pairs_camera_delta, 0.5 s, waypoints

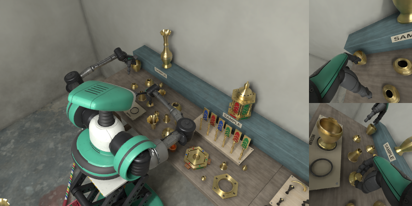R -31 -11 1599, 7 69 72, -20 -70 68, 21, tips 15 29 124, 23 65 125, 6 65 126, -10 42 58, -22 41 52. L -167 -255 1752, 7 68 73, -28 72 -64, 96, tips 15 9 124, 24 -103 125, 6 -102 125, -10 -41 66, -21 -39 59. Base. Camera 1208, -7 -68 -73

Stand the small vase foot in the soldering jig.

R: position x=+0 y=-2 z=-2 rotation rx=-0.1 ry=+0.0 rz=+0.0 grip=-15 thumb thumb_x=+1 thumb_y=+12 thumb_z=-3 index index_x=+0 index_y=-5 index_z=-1 middle middle_x=+0 middle_y=-7 middle_z=-3 ring ring_x=+0 ring_y=+1 ring_z=-1 little little_x=+0 little_y=+0 little_z=-1 | L: position x=+9 y=-46 z=+48 rotation rx=-1.5 ry=-14.3 rz=-15.4 thumb thumb_x=+0 thumb_y=+0 thumb_z=+0 index index_x=+0 index_y=+0 index_z=+0 middle middle_x=+0 middle_y=+0 middle_z=+0 ring ring_x=+0 ring_y=+0 ring_z=+0 little little_x=+0 little_y=+0 little_z=+0 | base forward=+0 left=+0 turn_left=+0.0
